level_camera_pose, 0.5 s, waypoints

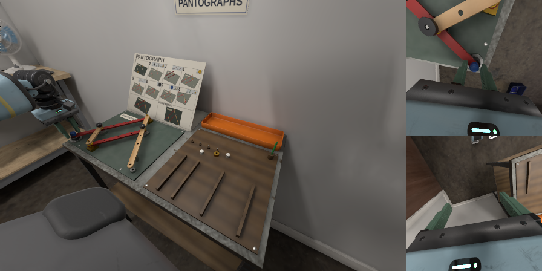R 301 185 5, 0 100 0, -83 0 57, 110. L -538 375 482, 1 100 0, -48 0 -88, 30. Base. Head 34 39. Camera 414, 0 63 78, 100 0 0
R575546251500600500417500557110 L365594371501600500452500412030 B500500500 E500500

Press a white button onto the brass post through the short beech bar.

L368588370501600500453500412030
